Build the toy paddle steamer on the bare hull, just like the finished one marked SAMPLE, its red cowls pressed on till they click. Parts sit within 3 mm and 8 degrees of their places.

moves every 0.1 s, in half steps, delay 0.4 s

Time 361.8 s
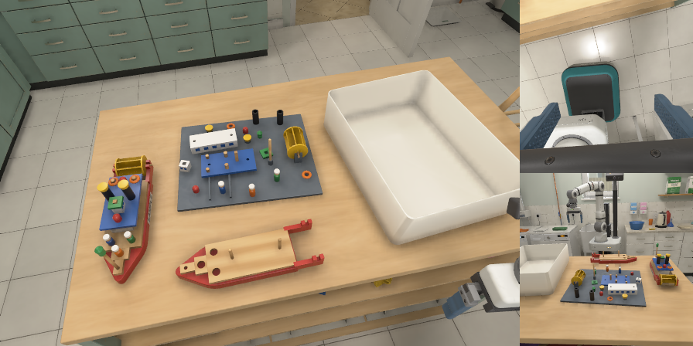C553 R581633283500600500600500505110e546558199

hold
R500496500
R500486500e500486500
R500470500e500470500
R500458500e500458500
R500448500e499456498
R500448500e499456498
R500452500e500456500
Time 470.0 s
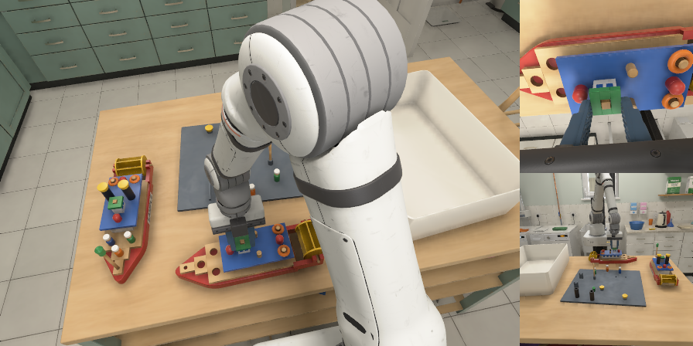C553 R483672330504598481598500519033e509537300

hold
R500488500
R500468503
R500460526502500499493
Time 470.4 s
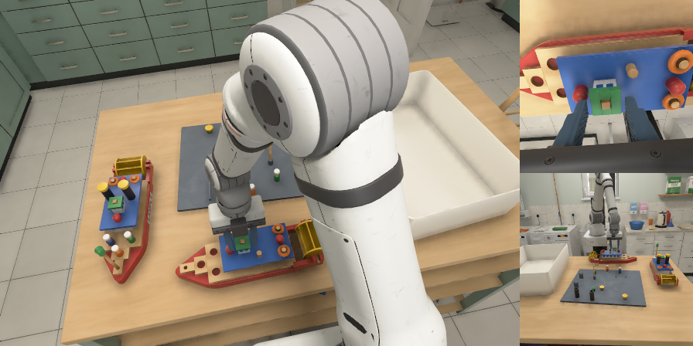C553 R483672330503598481598500519043e510537300

R502472566504502499500
R504492603508504501500
R503504620513506503500
R504508621515508503500
R504510621515508503500
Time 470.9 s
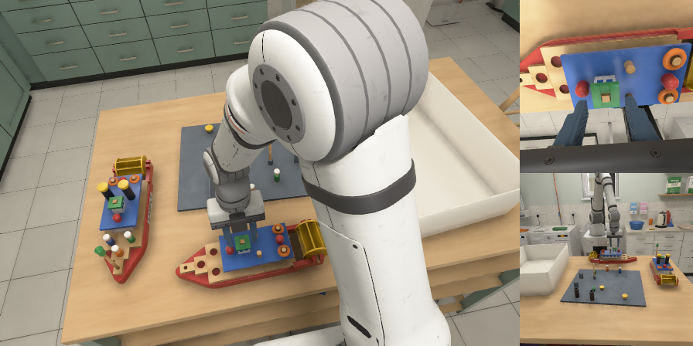C553 R483667332503598482598500519043e512535298

R504512624515508503500
R504512624517508502500
R504510624517508502500
R504510624517508502500
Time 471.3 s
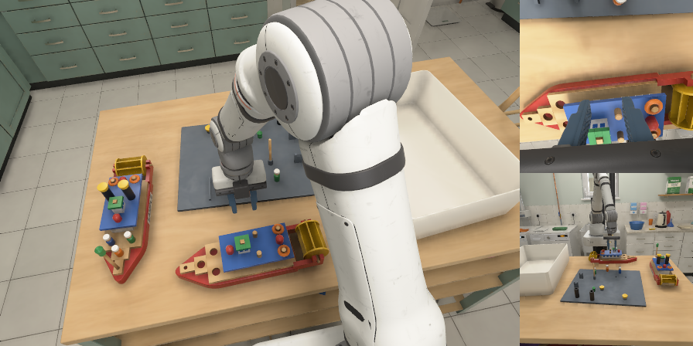C553 R484666351502599488599500516036e512539307

R504512624517508502500
R504512624517508502500
R504510624517508502500
R504510624517508502500
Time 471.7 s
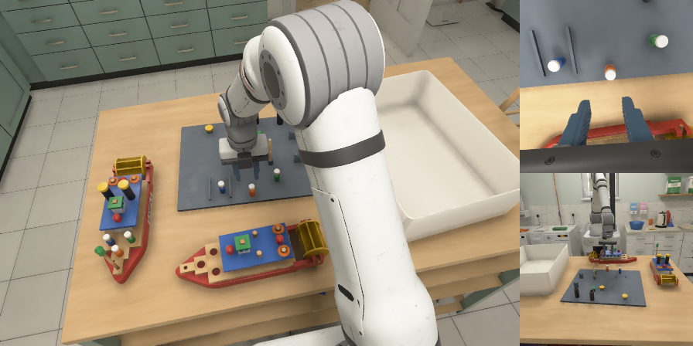C553 R485669380500600499600500510036e512547318

R505510623517508499500
R505510623517508499500
R502510622518508500500
R504510624518508500500
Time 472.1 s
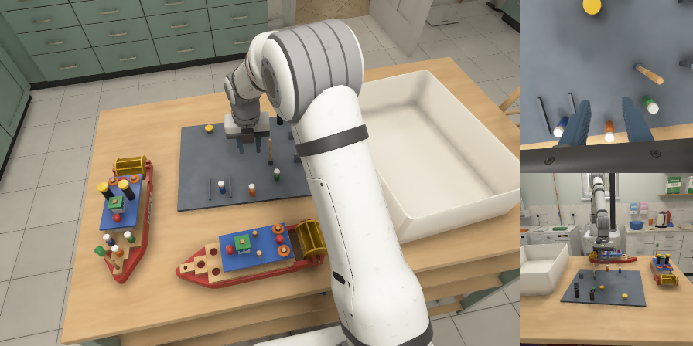C553 R486671405499600509600500504036e512557330

R504510621516506500500
R503510617513506500500
R502514594510504500500
R503524560
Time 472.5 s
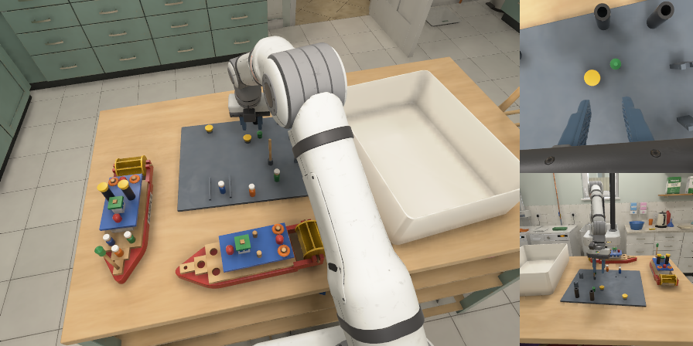C553 R487673430501598520600500498036e512571340

R500522528
R498512510
hold
hold
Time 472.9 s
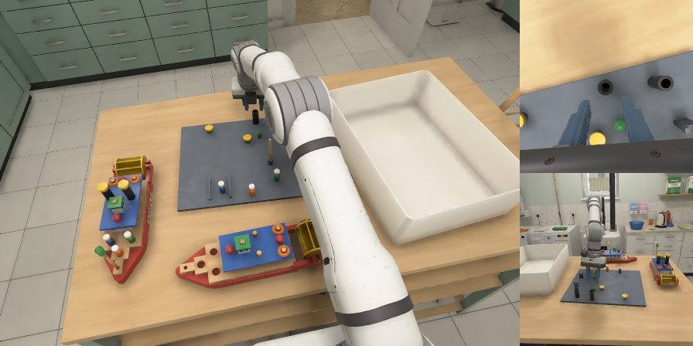C553 R489675453502596528600500494036e512592351

hold
R500514500
R500530500
R500542500
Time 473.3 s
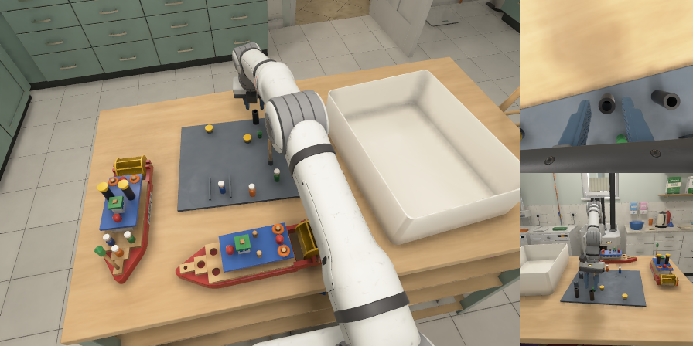C553 R489678456502596529600500494036e512599353

R501542502
R500534500
R500522500
R499510498
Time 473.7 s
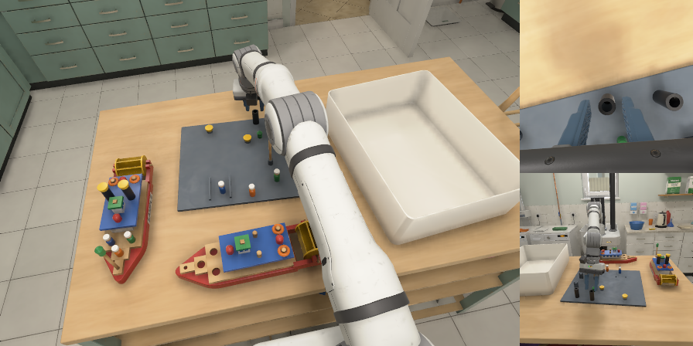C553 R489681456502596529600500494036e512600353

hold
R500500500
R500500500500500500464
hold
